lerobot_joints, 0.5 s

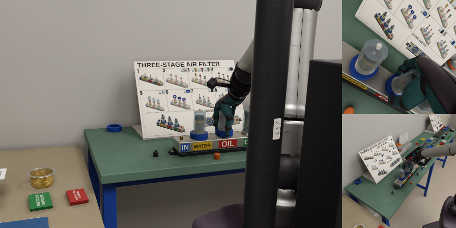R joints 38 14 17 108 15 24 -28, 523 -146 70, -1 0 -100, 99 -11 -1, 49, tips 16 14 124, 22 77 125, 4 79 125, -12 71 121, -28 73 109. Torso joints 584. Base. Camera -508 520 409, 88 -41 -23, -41 -91 2
{"j1.pos": 37.8, "j2.pos": 13.8, "j3.pos": 16.7, "j4.pos": 108.0, "j5.pos": 14.7, "j6.pos": 24.1, "j7.pos": -28.2, "grip.pos": 51, "thumb_x.pos": 15.8, "thumb_y.pos": 14.0, "thumb_z.pos": 124.4, "index_x.pos": 22.1, "index_y.pos": 77.2, "index_z.pos": 125.4, "middle_x.pos": 3.7, "middle_y.pos": 79.0, "middle_z.pos": 125.4, "ring_x.pos": -12.4, "ring_y.pos": 71.5, "ring_z.pos": 121.3, "little_x.pos": -27.9, "little_y.pos": 73.1, "little_z.pos": 109.5, "t1.pos": 583.9, "forward.pos": 0.0, "left.pos": 0.0, "turn_left.pos": 0.0}

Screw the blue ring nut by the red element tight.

{"j1.pos": -4.1, "j2.pos": 14.3, "j3.pos": -17.7, "j4.pos": 107.6, "j5.pos": -31.6, "j6.pos": 31.3, "j7.pos": 58.1, "grip.pos": 36, "thumb_x.pos": 18.4, "thumb_y.pos": 53.7, "thumb_z.pos": 112.8, "index_x.pos": 20.5, "index_y.pos": 54.8, "index_z.pos": 120.3, "middle_x.pos": 4.4, "middle_y.pos": 63.9, "middle_z.pos": 122.2, "ring_x.pos": -11.8, "ring_y.pos": 67.0, "ring_z.pos": 120.2, "little_x.pos": -27.9, "little_y.pos": 72.9, "little_z.pos": 109.4, "t1.pos": 583.8, "forward.pos": 0.0, "left.pos": -0.2, "turn_left.pos": 0.0}
